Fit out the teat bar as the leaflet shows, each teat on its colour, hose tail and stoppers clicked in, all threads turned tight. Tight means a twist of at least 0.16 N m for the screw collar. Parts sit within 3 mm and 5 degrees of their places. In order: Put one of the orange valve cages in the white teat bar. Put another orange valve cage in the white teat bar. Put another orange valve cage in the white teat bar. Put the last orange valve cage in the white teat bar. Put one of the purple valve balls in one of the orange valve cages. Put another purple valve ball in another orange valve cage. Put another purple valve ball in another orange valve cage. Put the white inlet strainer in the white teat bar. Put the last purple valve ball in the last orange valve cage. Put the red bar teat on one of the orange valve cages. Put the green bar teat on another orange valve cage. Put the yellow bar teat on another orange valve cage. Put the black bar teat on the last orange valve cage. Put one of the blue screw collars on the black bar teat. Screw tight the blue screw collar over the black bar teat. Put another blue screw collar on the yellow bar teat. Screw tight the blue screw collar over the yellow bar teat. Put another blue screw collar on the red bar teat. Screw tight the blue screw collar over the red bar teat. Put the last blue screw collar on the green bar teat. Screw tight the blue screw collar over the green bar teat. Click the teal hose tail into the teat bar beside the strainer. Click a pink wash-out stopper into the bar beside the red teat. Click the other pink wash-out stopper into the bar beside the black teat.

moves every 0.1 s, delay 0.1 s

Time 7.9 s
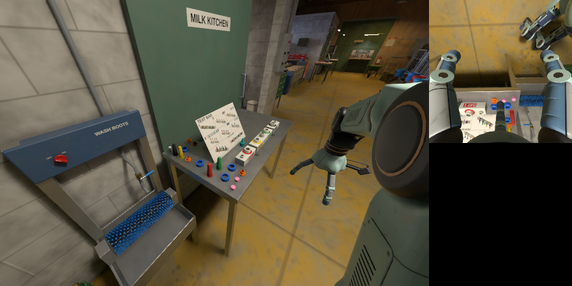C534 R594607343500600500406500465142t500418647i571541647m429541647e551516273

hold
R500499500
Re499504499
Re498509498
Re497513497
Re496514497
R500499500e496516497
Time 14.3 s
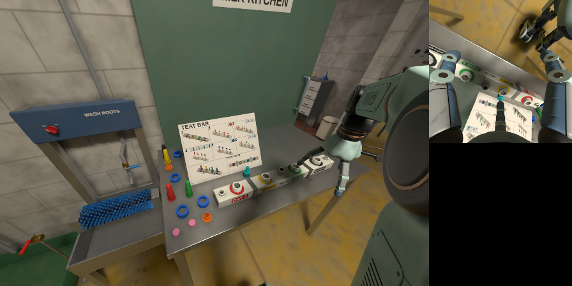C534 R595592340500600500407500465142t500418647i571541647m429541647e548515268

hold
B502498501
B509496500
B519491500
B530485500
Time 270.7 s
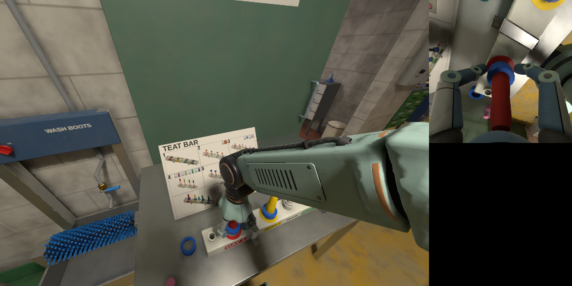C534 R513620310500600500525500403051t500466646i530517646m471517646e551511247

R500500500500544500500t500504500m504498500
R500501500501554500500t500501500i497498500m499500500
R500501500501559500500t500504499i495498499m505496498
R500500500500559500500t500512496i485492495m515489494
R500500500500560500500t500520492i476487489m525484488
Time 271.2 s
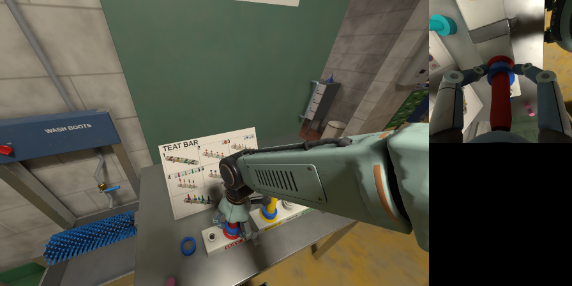C534 R513620310500600500431500428046t500469646i527515646m474516646e551511247

R500500500500560500500t500522491i474486487m526484486
R500500500500559501500
R500499500500559501500
R499499500500559500500t500520492m525484487
R499499500500561500500
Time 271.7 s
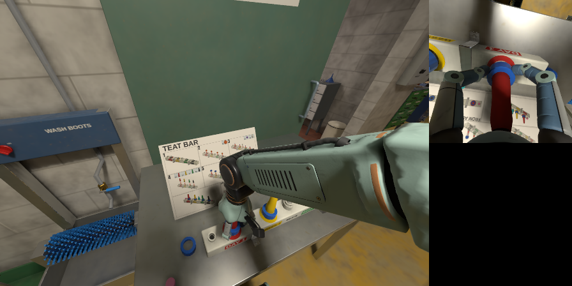C534 R513620310500600500405501531044t500470646i527515646m475516646e551511247

R500499500501560501500
R500499500501560501500
R499499500501560500500
R499499501500559500500
R500499501501560501500
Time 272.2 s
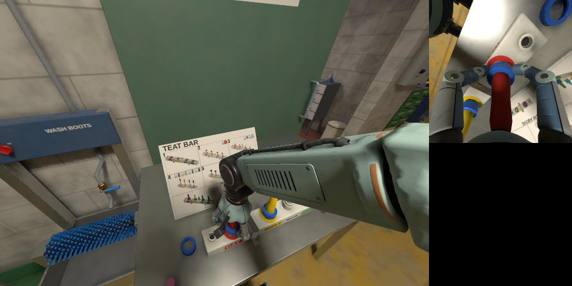C534 R513620310501600500475500597044t500470646i527514646m474515646e550511247

R500499501501559501500
R500499501501560500500
R500499501501559500500
R500499500501560500500
R500499500501559500500
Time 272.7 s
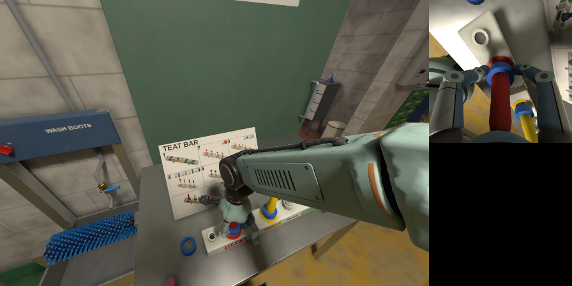C534 R513621310500600500582500557044t500470646i527514646m474515646e551511247

R500499501501559500500
R500499501500559500500
R500499500500560500500
R500499500501558500500
R500499500501549499500
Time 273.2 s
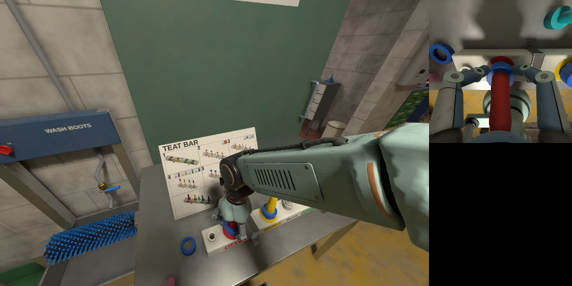C534 R513621310499600500592500461044t500470646i526515646m474516646e551511247

R500499500500535499500
R500499500500520500500i474488488
hold
hold
hold
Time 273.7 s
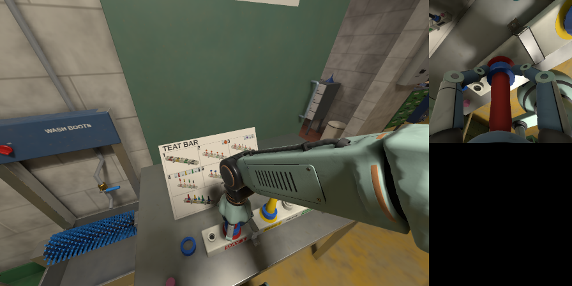C534 R513621310500600501567501426044t500470646i526515646m474515646e551511247

hold
hold
R501498499
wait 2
R500498500499498499500t500516494i481489491m520489491
R500498500499496499500t500505499i493496498m507496498
R500498499500493500500t500499500i501500500m499501500
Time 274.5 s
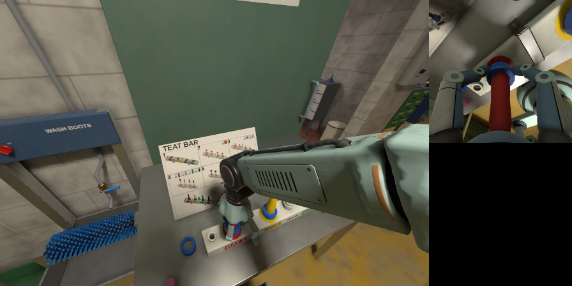C534 R513621310500600500569500427045t500470646i526516646m474515646e551511247

R501498499500487500500t500497500i503501500m498502500
R500499500500472500500t500496500i504502500m497502500
R500500500500456500500
R500500500500446500500
R500500500500443499500t500498500m498501500
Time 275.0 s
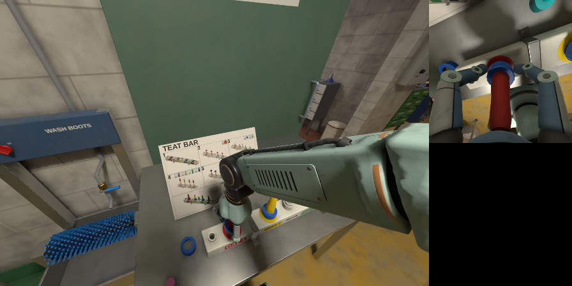C534 R513620310500600500596500471054t500465646i530518646m470517647e551511247

R500500500500441499500m498501500
R500500500499441500500i501501500
R500500500499440500500t500499500
R500500500500440500500
R500500500500440500500
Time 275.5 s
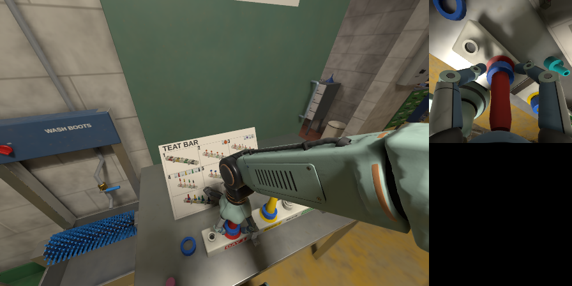C534 R513620310500600500569500573057t500463646i532519646m468518647e551511247

R500500500500442500500
R500500500500441499500
R500500500500441499500
R500500500499440500500
R500500500499440500500
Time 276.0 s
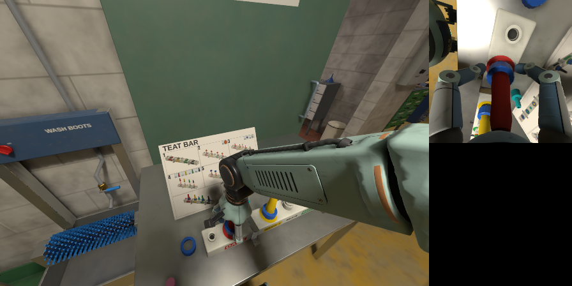C534 R513620310500600500456500590058t500463646i532519646m468518647e551511247

R500500500500440500500
R500500500500441499500
R500500500500440499500
R500500500500440500500
R500500500499441500500
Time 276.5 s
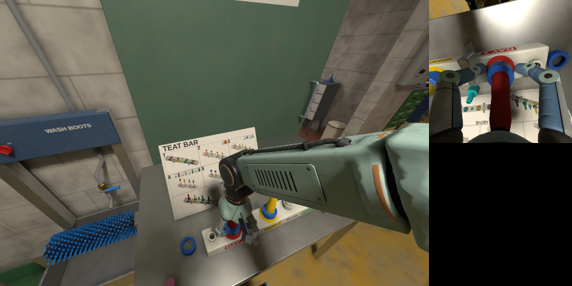C534 R513620310500600500400500500058t500463646i532519646m468518647e551511247

R500500500500440499500
R500500500500440500500
R500500500500441500500
R500500500500439500500
R500500500500440499500
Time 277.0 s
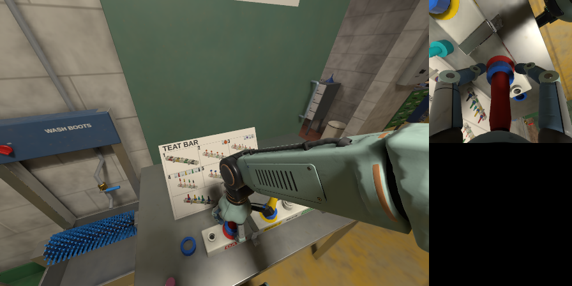C534 R513620310500600500446500416058t500463646i532519646m468518647e551511247

R501500500500440499500
R500500500500445500500
R500500500500462500500
R500500500500482500500
hold
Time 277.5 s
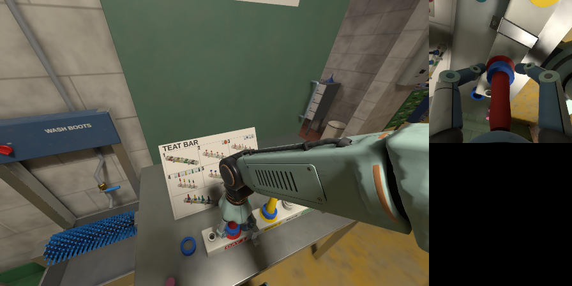C534 R513620310500600500532500405058t500463646i532519646m468518647e551511247

hold
R500500500500500500500
hold
Rt500504500i496497500m504498500
R500500500500503500500
R500500500500508500500t500504500m504498500
R500500500500519500500t500504500i496498500m504498500
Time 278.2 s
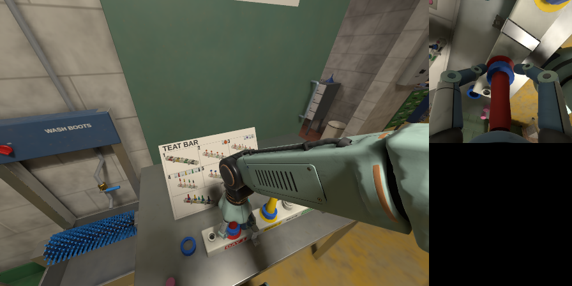C534 R513620310500600500532500405051t500466646i529517646m471517647e551511247

R500500500500531500500t500504500i496498500m504498500
R500500500500543500500t500503499i495498499m505496498
R500500500500553500500t500511496i485492494m515490493
R500500500500559500500t500519492i475487488m524485487
R500500500500559500500t500521491i473486486m526484486
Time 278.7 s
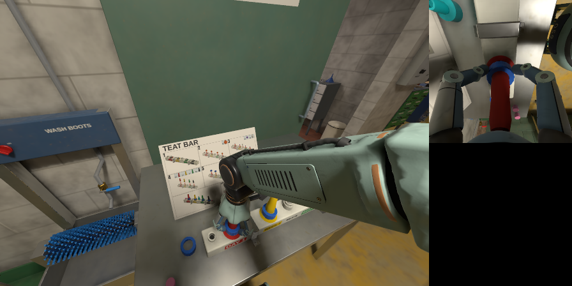C534 R513620310500600500449500414045t500470646i526514646m474515646e551511247

R500500500500560500500t500520492
R500500500501559500500
R500499500501560500500
R500499500500560501500
R500500500500560501500
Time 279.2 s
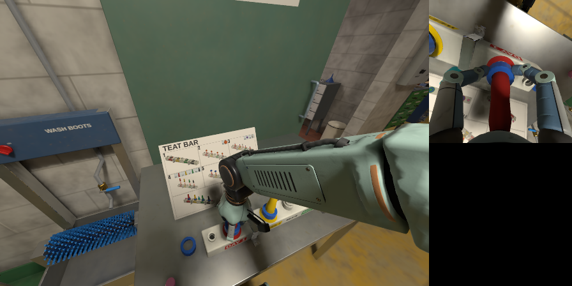C534 R513621310500600500400500508044t500470646i526515646m474515646e551511247

R500499500500559500500
R500499500500560500500
R500500500500559500500
R500499500501560500500
R500499500501560500500
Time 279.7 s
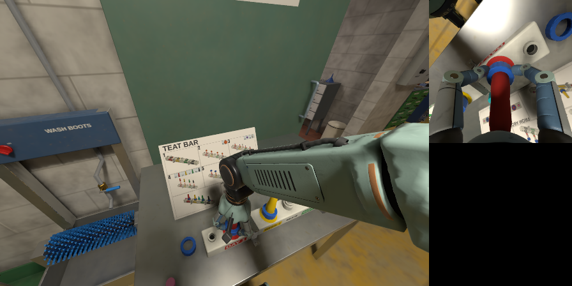C534 R513621310500600500453500588044t500470646i526515646m474515646e551511247

R501500500500560500500
R501500500500560500500
R500499500501560500500
R500499499501559500500
R500499500500560500500
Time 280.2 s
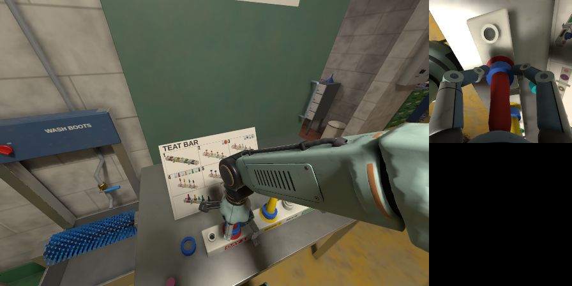C534 R513621310500600500559500581044t500470646i526514646m474515646e551511247

R500499500500559500500
R500499499501560500500
R500499499501560500500
R500499500500560500500
R500499500500558500500
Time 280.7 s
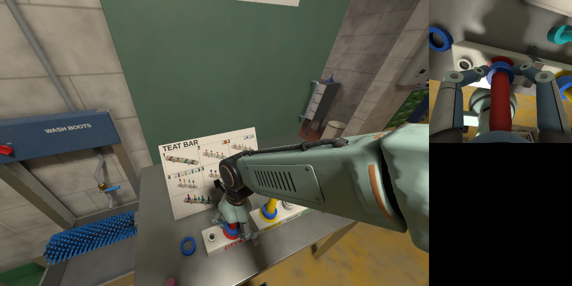C534 R513621310500600500599500484044t500470646i526514646m474515646e550511247

R500499500500548500500
R500499500501535500500
R500499500500520500500
R500499500500506500500
hold
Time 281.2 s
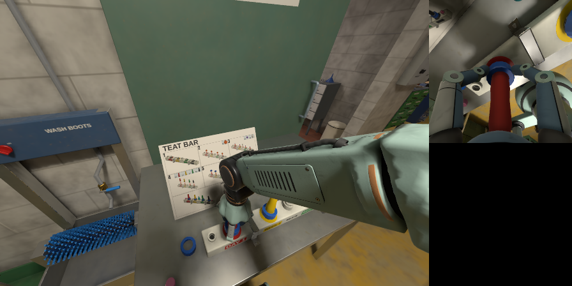C534 R513621310500600500568500426044t500470646i526515646m474515646e551511247

hold
R500499500500498500500t500515495i480490491m520488491
R500499500500496500500t500505499i493497498m507496498
R500499500500492500500t500499500i501500500m499501500
R500499500500487500500t500497500i503501500m498502500
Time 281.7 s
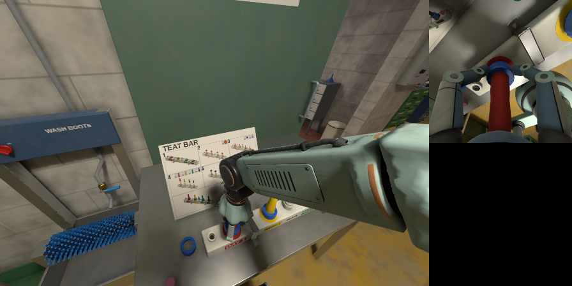C534 R513621310500600500571500430046t500469646i526515646m473515646e551511247

R500500500500472500500t500496500i504502500m497502500
R500500500500457500500
R500500500500447500500
R500500500500443500500t500499500i502501500m499501500
R500500500500440499500t500498500m499501500
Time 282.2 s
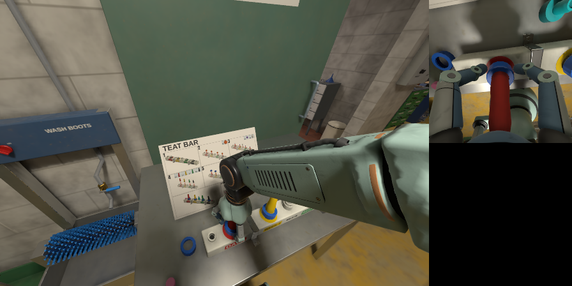C534 R513621310500600500600500504055t500465646i531517646m469518646e551511247

R500500500500441499500m499501500
R500500500499441500500
R500500500499440500500
R500500500500441500500m499500500
R500500500500441500500
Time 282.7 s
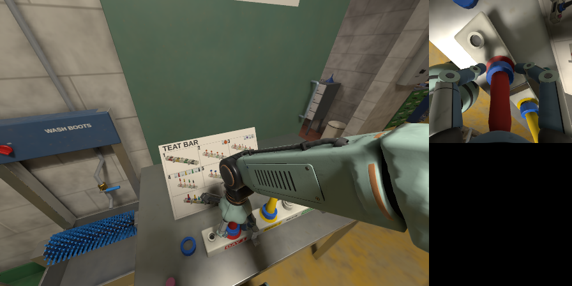C534 R513621310500600500550500587057t500463646i532518646m468518646e551511247

R500500500500442500500
R500500500499441499500
R500500500500440499500
R500500500500443500500
R501500500500461500500
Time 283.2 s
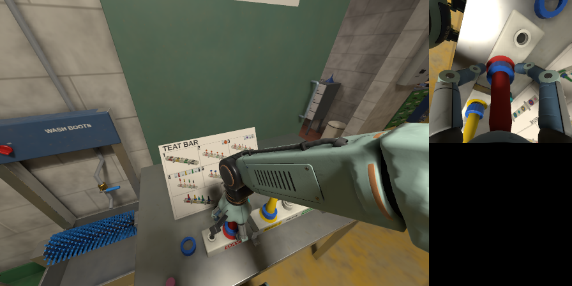C534 R513621310500600500437500578058t500463646i532518646m468518646e551511247

R500500500500482500500
hold
hold
hold
hold
hold
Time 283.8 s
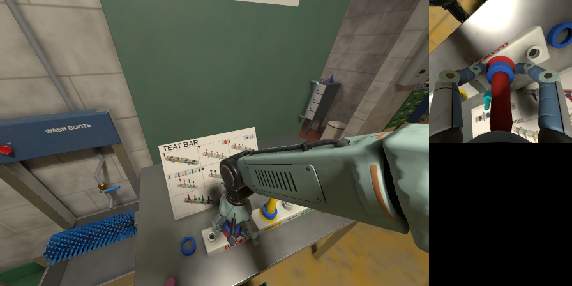C534 R513621310500600500426500567058t500463646i532518646m468518646e551511247

R500501500
hold
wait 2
R500500500500502500500t500504500i496498500m504498500
R500500500500507500500
R500500500500519500500t500504500m504498500
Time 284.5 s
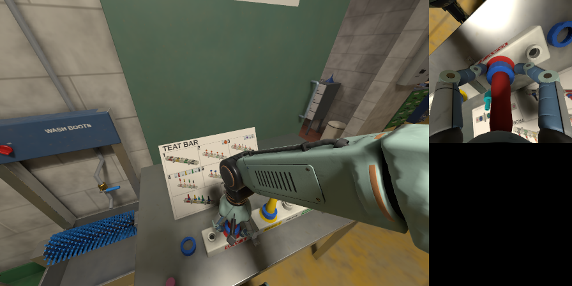C534 R513621310500600500429500570052t500466646i529517646m470517646e551511247

R500501500500531500500t500504500i496498500m504498500
R500501500500543500500t500504500m504498500
R500500500500554500500t500499500i499500500m501499500
R500500500500559500500t500507498i489495497m510493496
R500500501500559500500t500516494i479489491m520487491
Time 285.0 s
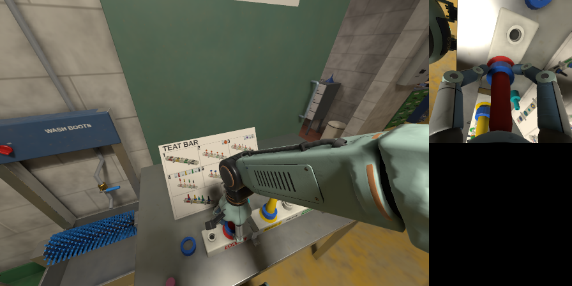C534 R513621310500600500516500599046t500469646i527515646m473515646e550511248

R500500500500559500500t500522491i473485486m527484486
R500500500501560500500i474486487
R500499500501560500500t500520492
R500499500501557501500i474487487
R500499500500548501500
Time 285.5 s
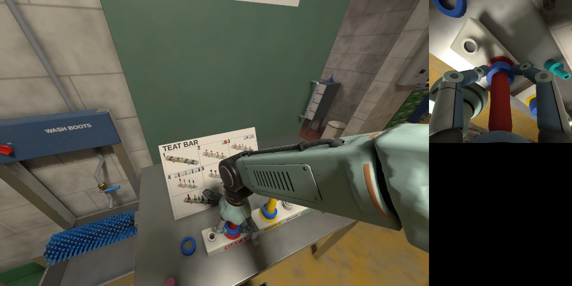C534 R513621310500600500592500540044t500470646i527514646m475515646e550511247

R500499501500538500500
R500499501500534500500i472489487m523483487
R500499501501532500500
R500499501501524500500i471492487m521480487
R500500500499491500500i469496487m519476487
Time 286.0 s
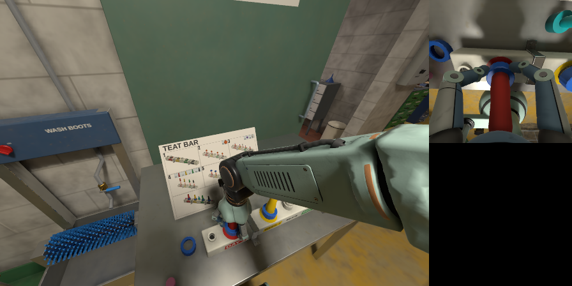C534 R513622310500600500599500485044t500470646i529508645m478521646e550511248

Ri469500488m518474487
hold
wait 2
R500500499500500500500i473497488m522475486
hold
Ri472498488
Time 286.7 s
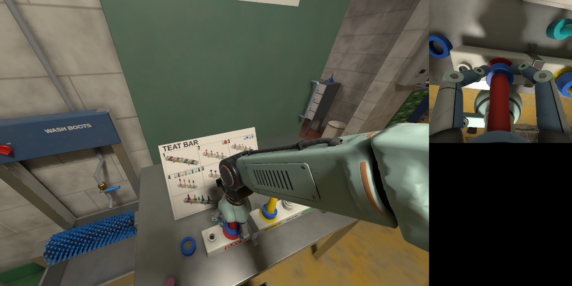C534 R513622311500600500600500497044t500470646i525511645m473518646e550511248

hold
R500500500500500500500i472499488m522474485
hold
hold
hold
R500500500500500500500i473499489m522473485
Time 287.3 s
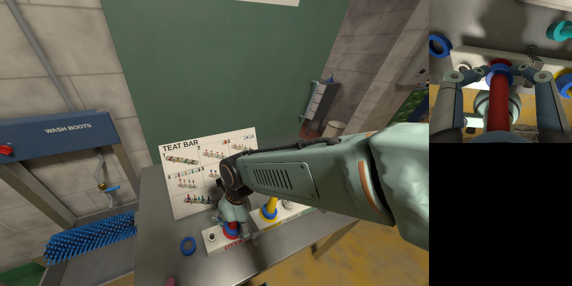C534 R513622311500600500600500499044t500470646i524512645m472518646e550511248

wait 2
Ri474500489
Rt500518493i477497490m524478486
R500499498500502500500t500508497i490498497m511490496
R500499496500503500500t500499500i501500500m499500500
Rt500497500i501502500m497500500
